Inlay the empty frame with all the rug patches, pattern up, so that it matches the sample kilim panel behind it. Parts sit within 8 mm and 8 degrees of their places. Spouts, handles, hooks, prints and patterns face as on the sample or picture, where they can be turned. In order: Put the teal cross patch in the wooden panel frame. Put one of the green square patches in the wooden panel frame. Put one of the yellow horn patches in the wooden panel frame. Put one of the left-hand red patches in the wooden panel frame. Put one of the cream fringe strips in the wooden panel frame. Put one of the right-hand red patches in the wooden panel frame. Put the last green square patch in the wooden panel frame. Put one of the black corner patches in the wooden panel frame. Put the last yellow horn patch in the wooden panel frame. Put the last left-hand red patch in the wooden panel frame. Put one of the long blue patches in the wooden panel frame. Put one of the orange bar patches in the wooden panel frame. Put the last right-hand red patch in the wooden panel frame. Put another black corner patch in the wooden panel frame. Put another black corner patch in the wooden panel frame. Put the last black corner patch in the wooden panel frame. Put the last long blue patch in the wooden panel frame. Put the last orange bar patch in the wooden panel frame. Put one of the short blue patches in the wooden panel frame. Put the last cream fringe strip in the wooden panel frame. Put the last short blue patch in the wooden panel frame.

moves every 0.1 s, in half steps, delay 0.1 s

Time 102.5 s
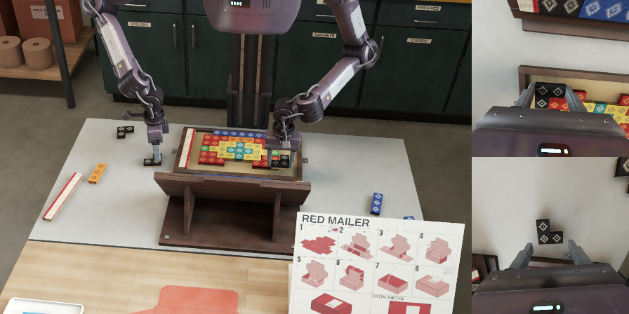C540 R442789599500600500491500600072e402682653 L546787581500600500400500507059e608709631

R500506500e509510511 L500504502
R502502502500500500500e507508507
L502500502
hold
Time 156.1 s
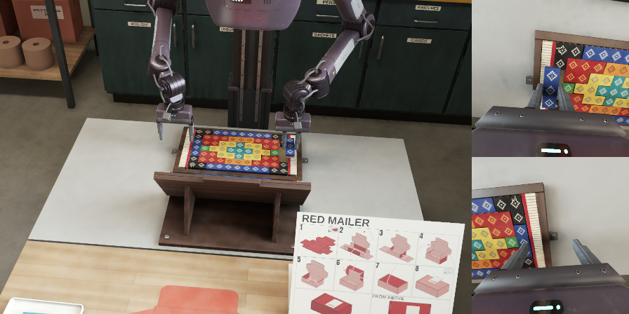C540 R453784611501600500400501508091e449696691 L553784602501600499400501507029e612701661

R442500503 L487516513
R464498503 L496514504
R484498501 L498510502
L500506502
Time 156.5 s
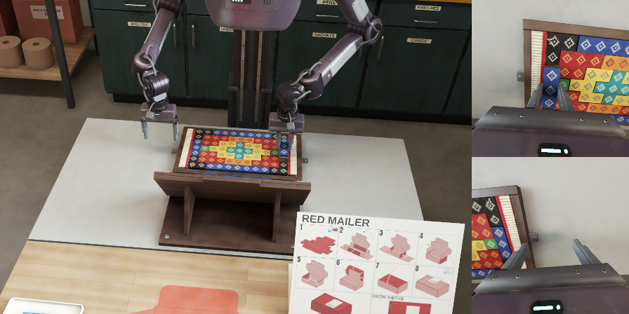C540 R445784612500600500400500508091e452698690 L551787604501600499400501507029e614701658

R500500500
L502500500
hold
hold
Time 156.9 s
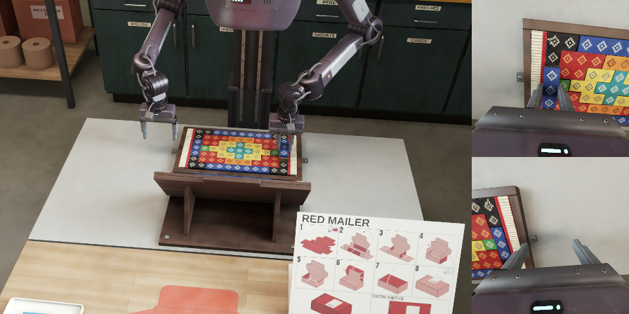C540 R445784612500600500400500508091e452698690 L551787604500600499400501507029e614701658

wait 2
L502502500
R504500500
L502500498
L502500500
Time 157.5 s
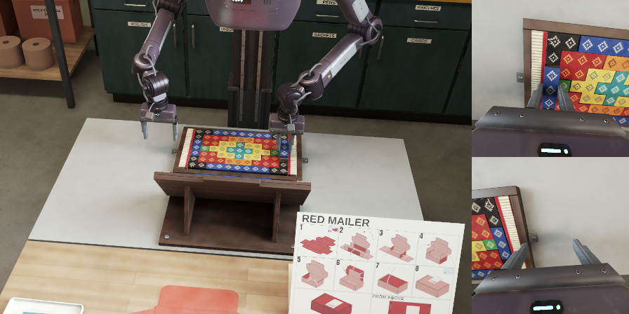C540 R445784612500600500400500508091e452698690 L551787603500600499400500507029e614701658

hold
hold
L500506502
L500512504502500502500
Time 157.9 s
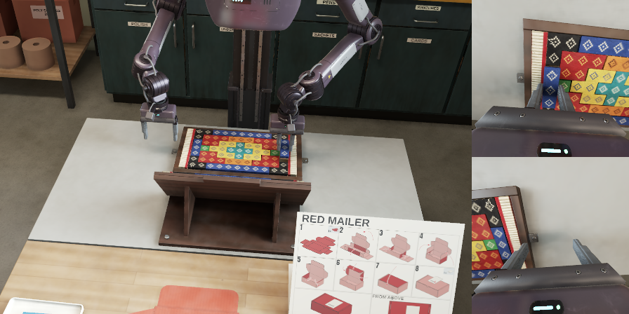C540 R445784612500600500400500508091e452698690 L551788603500600499400500507029e614701657

L500514504
L500512502
R500498502 L500510500
L500510500
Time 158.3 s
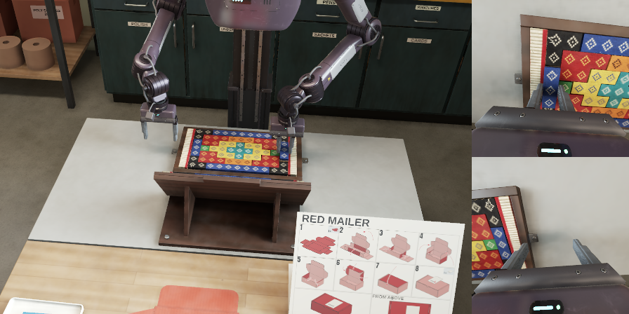C540 R445784612500600500400500508091e452698690 L551791604500600500400500507029e614702657

L500506500
L500502502498500500510
L500500502498500500505
hold
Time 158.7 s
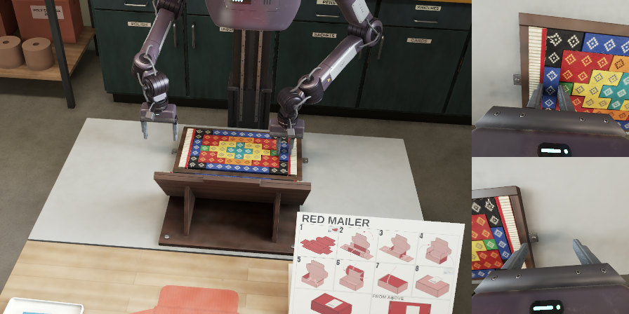C540 R445784612500600500400500508091e452698690 L551792604500600500400500507029e615702656

hold
hold
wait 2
L500498500
L500492500
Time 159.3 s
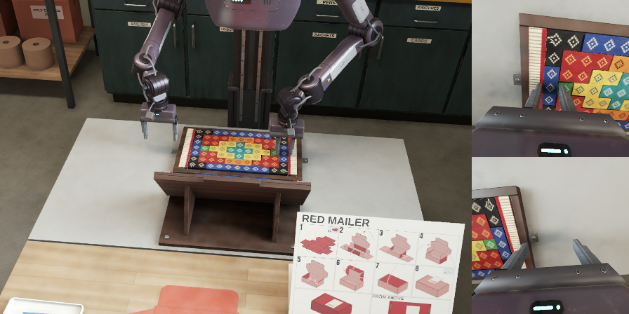C540 R445784612500600500400500508091e452698690 L551792604500600500400500507034e614702656

L496482500
L490470499500500500540
L469462494500502500540
L447456490500502500540
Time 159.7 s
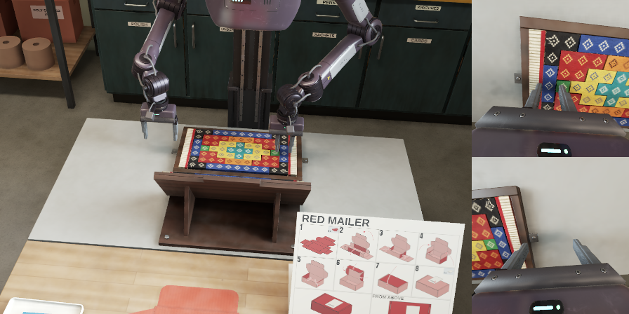C540 R445784612500600500400500508091e452698690 L549787603500600500400500507034e612702658

L431454487500500498540
L422454484500500498540
L420454482500500500528
L424456484
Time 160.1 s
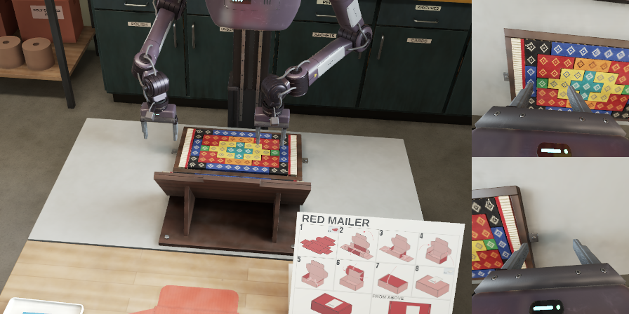C540 R445784612500600500400500508091e452698690 L533777600500600500400500508084e602709653

L437464489
L453472492
L471484494
L488494499
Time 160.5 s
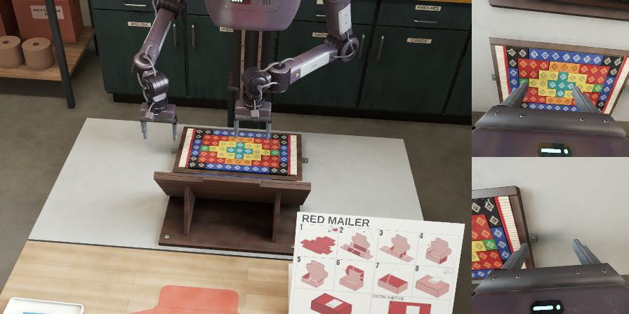C540 R445784612500600500400500508091e452698690 L520770597500600500400500508090e593713649

hold
L502498502
hold
hold
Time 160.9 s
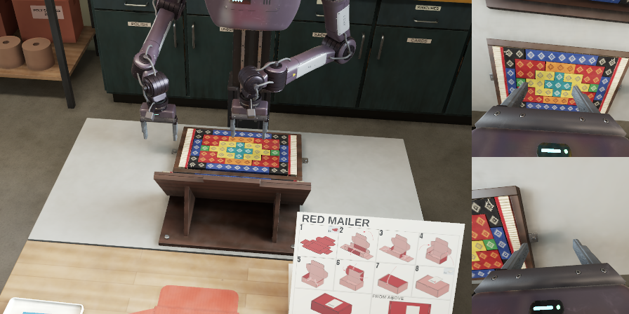C540 R445784612500600500400500508091e452698690 L519769597500600500400500508090e593713648

hold
hold
hold
hold
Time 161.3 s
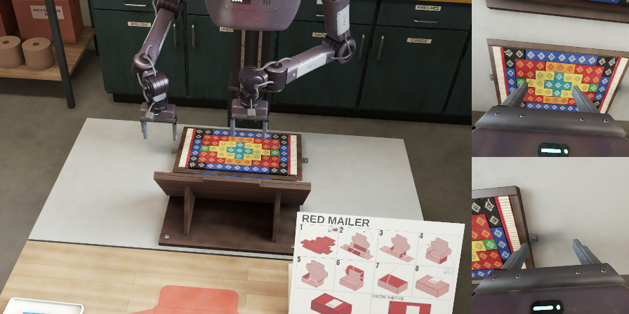C540 R445784612500600500400500508091e452698690 L519769597500600500400500508090e593713648

hold
hold
hold
hold
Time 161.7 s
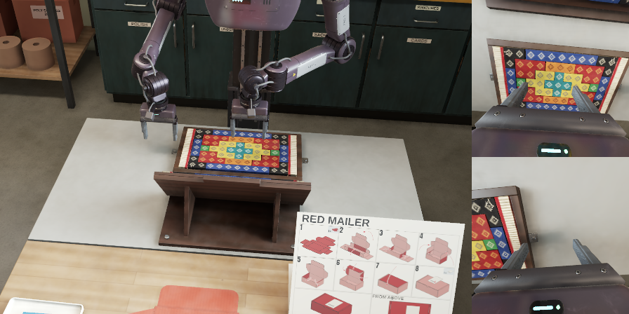C540 R445784612500600500400500508091e452698690 L519769597500600500400500508090e593713648

done
